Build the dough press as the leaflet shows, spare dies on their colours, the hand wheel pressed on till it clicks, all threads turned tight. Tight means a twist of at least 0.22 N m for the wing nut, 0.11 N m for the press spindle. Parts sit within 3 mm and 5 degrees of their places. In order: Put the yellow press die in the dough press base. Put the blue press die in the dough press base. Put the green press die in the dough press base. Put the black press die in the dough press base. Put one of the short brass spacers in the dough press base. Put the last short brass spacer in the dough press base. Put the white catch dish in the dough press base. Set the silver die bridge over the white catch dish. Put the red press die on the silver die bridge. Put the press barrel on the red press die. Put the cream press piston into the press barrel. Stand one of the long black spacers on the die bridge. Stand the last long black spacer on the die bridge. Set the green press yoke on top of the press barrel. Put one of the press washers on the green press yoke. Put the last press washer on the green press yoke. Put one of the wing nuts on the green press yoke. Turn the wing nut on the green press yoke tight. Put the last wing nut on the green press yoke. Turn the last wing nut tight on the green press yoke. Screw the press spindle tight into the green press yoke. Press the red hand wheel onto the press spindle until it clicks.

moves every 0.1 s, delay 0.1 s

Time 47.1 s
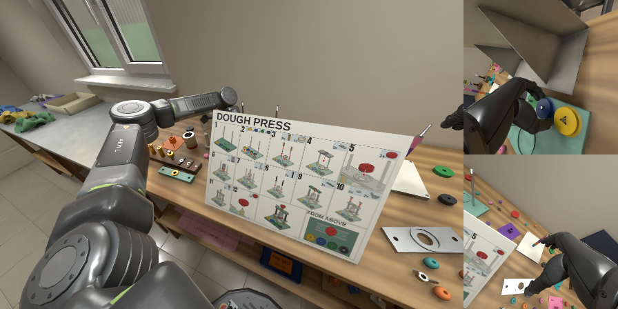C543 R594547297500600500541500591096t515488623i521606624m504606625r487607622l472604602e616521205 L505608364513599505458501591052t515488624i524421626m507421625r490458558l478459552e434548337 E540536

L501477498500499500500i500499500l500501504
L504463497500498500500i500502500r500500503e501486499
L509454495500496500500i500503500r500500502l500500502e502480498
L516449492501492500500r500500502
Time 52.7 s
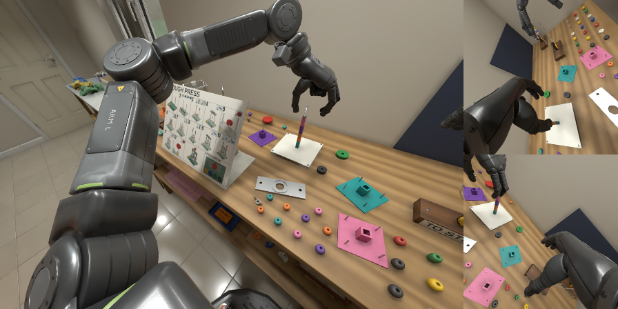C543 R594547297500600500541500591096t515488623i521606624m504606625r487607622l472604602e616521205 L554558350504599514404500528054t515488624i524419625m506419625r490459566l479460559e455519332 E540536

L538535506501481499500e533498497
L537536506501482499500e537500496
L537535507501482499500e541501494
L538535507501481500500e545501490
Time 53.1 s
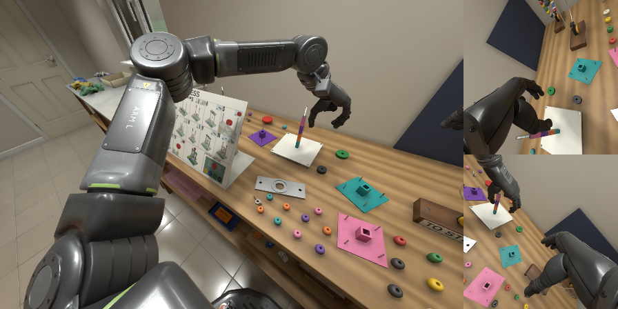C543 R594547297500600500541500591096t515488623i521606624m504606625r487607622l472604602e616521205 L569573353500599516400499503054t515488624i524419625m506419625r490459566l479460559e467518331 E540536

L538535507501481500500e546508490
L538536506501481499500e547518492
L538536507501481499500e546528493
L537536507502481500500e546537492
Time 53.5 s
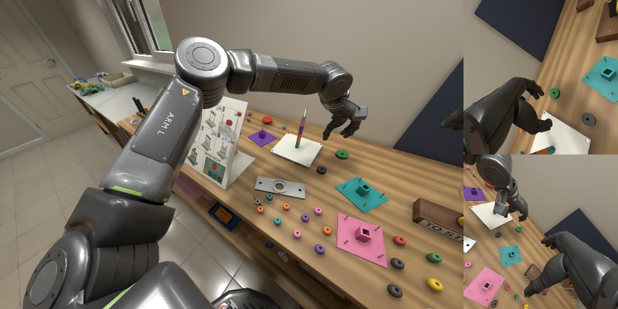C543 R594547297500600500541500591096t515488623i521606624m504606625r487607622l472604602e616521205 L584587356496599515403499477054t515488624i524419625m506419625r490459566l479460559e485521328 E540536

L536534507502481500500e545542489
L532532506501483499500e542544487
L524526504501487499500e533536486
L513521503501492500500
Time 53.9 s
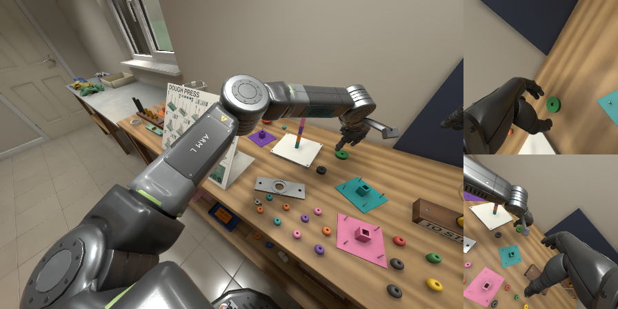C543 R593547297500600500541500591096t515488623i521606624m504606625r487607622l472604602e616521205 L598601359492599515411500454054t515488624i524419625m506419625r490459566l479460559e503537324 E540536

L505511502
hold
hold
hold
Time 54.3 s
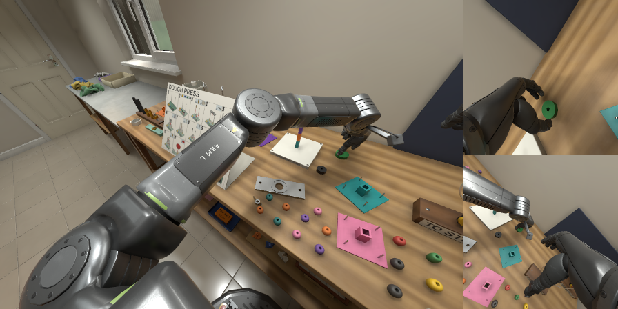C543 R593547296500600500541500591096t515488623i521606624m504606625r487607622l472604602e616521205 L601606359491598515413500450054t515488624i524419625m506419625r490459566l479460559e508543321 E540536

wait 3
L498499501
hold
hold
L498498500
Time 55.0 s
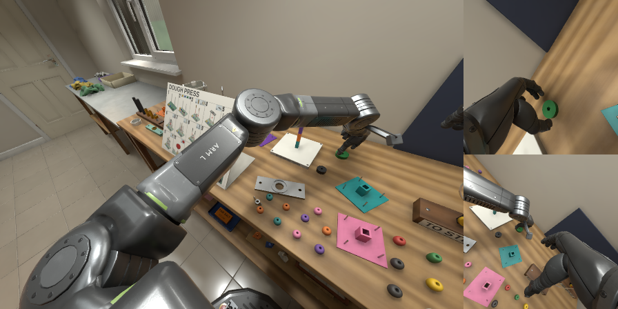C543 R593547296500600500541500591096t515488623i521606624m504606625r487607622l472604602e616521205 L601606360491598515413500450054t515488624i524419625m506419625r490459566l479460559e508543321 E540536

hold
hold
L498505499
L498512499500500499500
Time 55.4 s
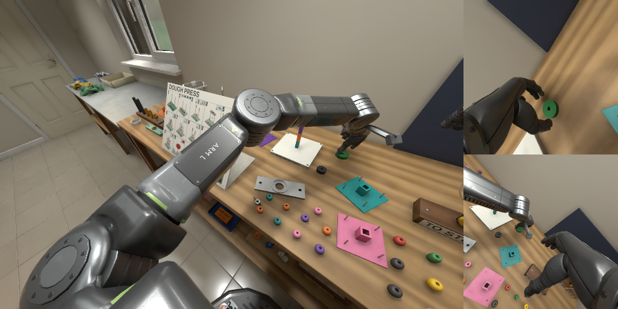C543 R593547296500600500541500591096t515488623i521606624m504606625r487607622l472604602e616521205 L600606360491598515413500450054t515488624i524419625m506419625r490459566l479460559e508543321 E540536

L498515499
L498512500
L498507500
hold
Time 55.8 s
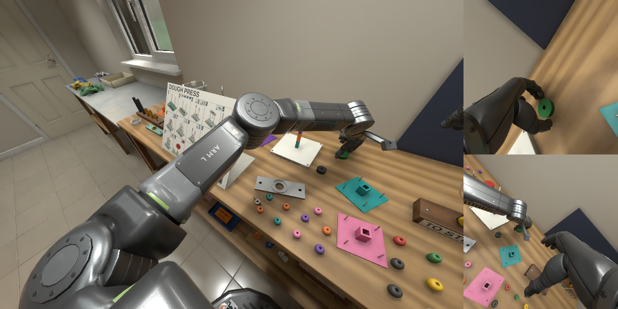C543 R593547296500600500541500591096t515488623i521606624m504606625r487607622l472604602e616521205 L600611360492598515413500450054t515488624i524419625m506419625r490459566l479460559e508546322 E540536

L499499499
hold
Li500500501
hold
Lt500497500i500503500m500503500
L499500500500499500500t500495500i500505500m500505500
Lm500505500
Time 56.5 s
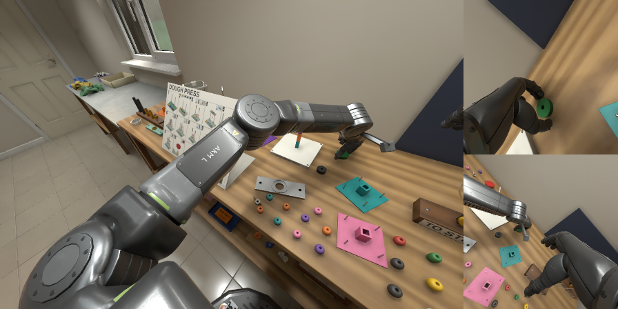C543 R593547297500600500541500591096t515488623i521606624m504606625r487607622l472604602e616521205 L600612360492598515413501450053t515487624i524419626m506420625r490459566l479460559e508546322 E540536

L498500499500499500500t500496500i500505500m500505500
Lt500496500i500506500m500505500
Lt500496500m500505500
Lt500501500i500506500m499500500
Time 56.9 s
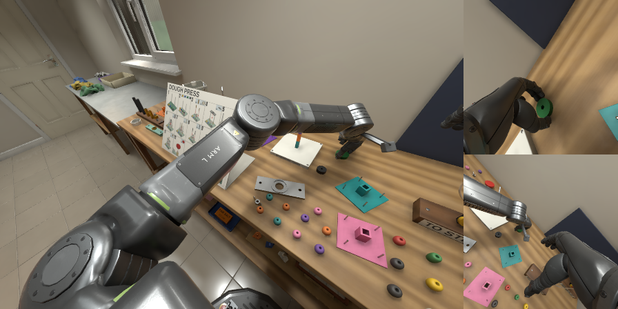C543 R593547297500600500541500591096t515488623i521606624m504606625r487607622l472604602e616521205 L601612360492599515414501449042t515482625i524424626m506426625r490459566l479460559e508546322 E540536

L498500500i500506500m500499500
Li500506500
Li500507500
Lt500491499i500505499m500504499r500500499
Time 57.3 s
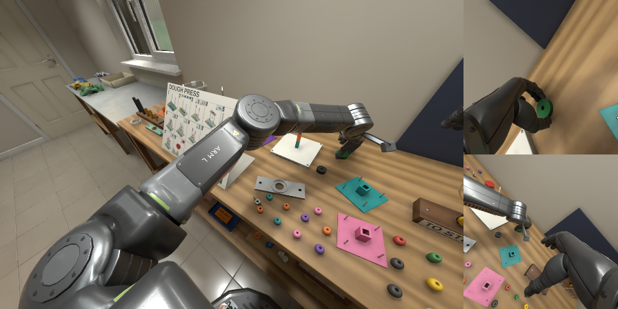C543 R593547297500600500541500591096t515488623i521606624m504606625r487607622l472604602e616521205 L601611360492599515414501449042t515484625i524428626m506426625r490459566l479460559e508546322 E540536

Lt501483497i499507498m500508498r500500497l500500498
Lt502477495i499510497m500510497
Lr500500497l501500497
Li498513497m499510497r500500497
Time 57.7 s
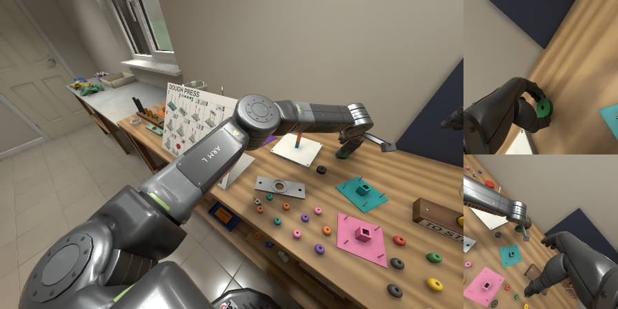C543 R593547297500600500541500591096t515488623i521606624m504606625r487607622l472604602e616521205 L601612360492599515414501449037t515480624i524429626m507428625r490459563l479460557e508546322 E540536

Ll501499498
R503496500 L497495499500501501500r500500497l500500498
R511491500 L496487498500503501500
R523485500 L494475495500507500500r500499497l500500498
R533479500 L490468489500512500500t501482497i499511498m500508498l500499498e482479510
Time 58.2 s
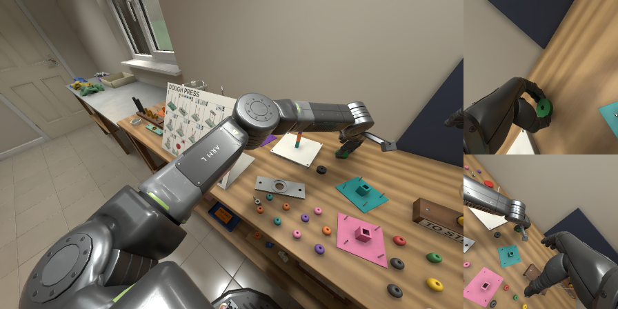C543 R595546297500600500541500591096t515488623i521606624m504606625r487607622l472604602e616521205 L600610360491598515413500450037t515481624i523429626m506428625r490460560l479460554e507545322 E540536

R540475501 L487463486500516500500t501485498i499509498m501506499r500499497l500499498e477478512
R541474501 L486462484500518500500t501484497i499510498m501507498l500499498e475480511
R537477501 L486460485499519500500t501481496r500499498e475484510
R528483500 L485462485499518500500t501479495i499511497m500509497l500499499
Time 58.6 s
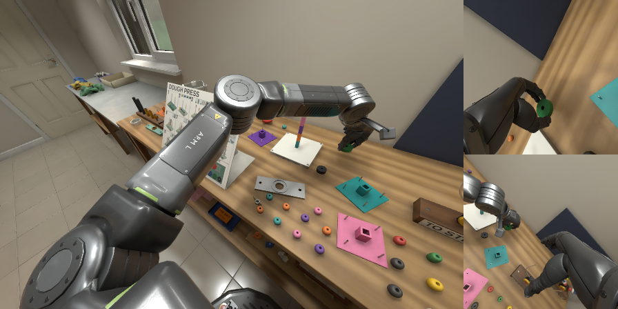C543 R611537297500600500541500591096t515488623i521606624m504606625r487607622l472604602e615521204 L596596355495598517405501469037t515481625i524429626m506428625r490458557l478459552e498536327 E540536

R517490500 L485462484499519500500t501478495i499512497r499499499
R506494500 L486460484500519500500
L486461484500518500500t502479495
L485460484500518500500t502482496i498510497m499508497r500499500e486492503
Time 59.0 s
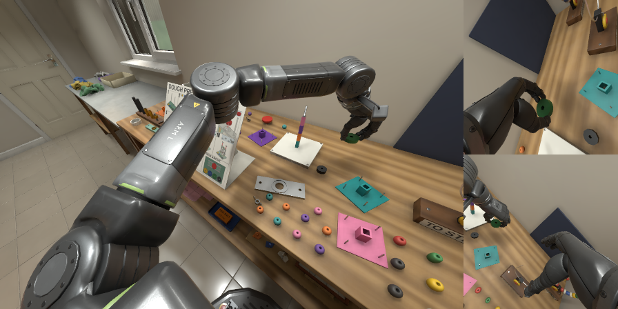C543 R619532297500600500541500591096t515488623i521606624m504606625r487607622l472604602e615520205 L591581348499598517400500495037t515481624i524430626m507428625r490458556l478458551e489531330 E540536

L485461484499519500500t502480495i498511497m499509497e489490501
L486462485499519500500t502478495
L487462485500518500500t502481496i499510498m500507498
L487465486500517500500t502485497i499508498m500506498
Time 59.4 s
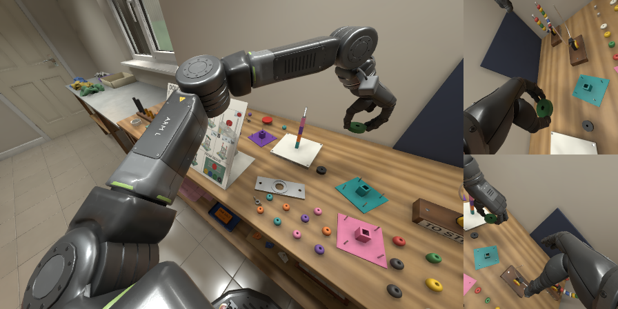C543 R619533297500600500541500591096t515488623i521606624m504606625r487607622l472604602e615520205 L586566343504598517402501521037t515481624i524430625m506429625r490457556l478458551e484528331 E540536

L488468487500515500500
L491476490500512500500
L494485494500507501500
L497493497
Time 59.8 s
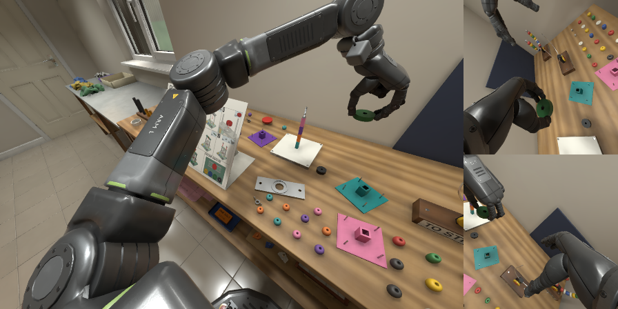C543 R620533297500600500541500591096t515488623i521606624m504606625r487607622l472604602e615520205 L582554338508598516409501541037t516481624i524430625m506428625r490457556l478458551e483526331 E540536

hold
hold
hold
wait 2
R498498500
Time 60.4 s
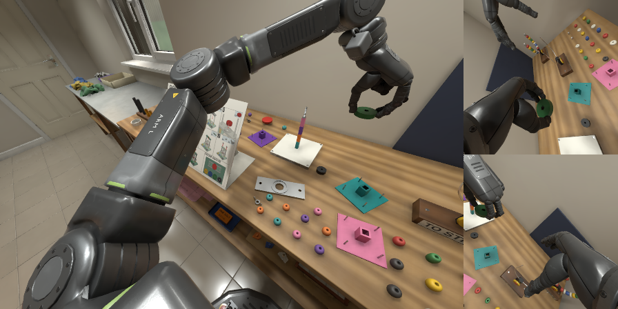C543 R619533297500600500541500591096t515488623i521606624m504606625r487607622l472604602e615520205 L581552337507598516410500543037t516481624i524430625m506428625r490457556l478458551e484525330 E540536

hold
hold
R498499500
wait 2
B500502500
B499506499
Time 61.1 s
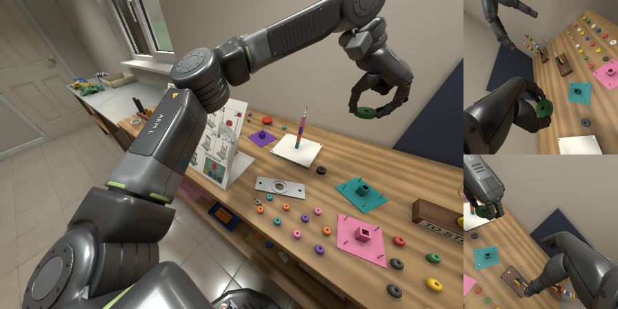C543 R619533298500600500541500591096t515488623i521606624m504606625r487607622l472604602e615520205 L581552337507598516410500543037t516481624i524430625m506428625r490457556l478458551e484525330 E540536

B499512497
B498518496
B497524495
B496530494
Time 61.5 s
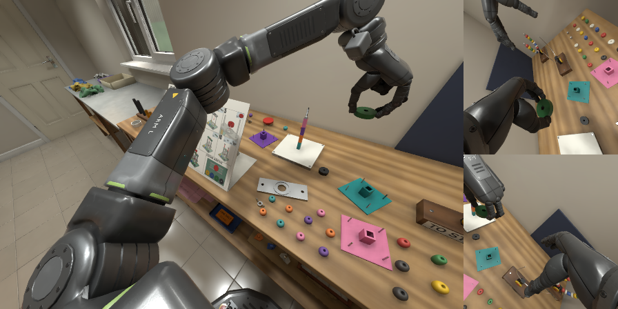C542 R619533298500600500541500591096t515488623i521606624m504606625r487607622l472604602e614520206 L581552337507598516410500543037t516481624i524430625m506428625r490457556l478458551e483525331 E540536

B496536492
Lt500484497 B496541491
B495546490
B494551489
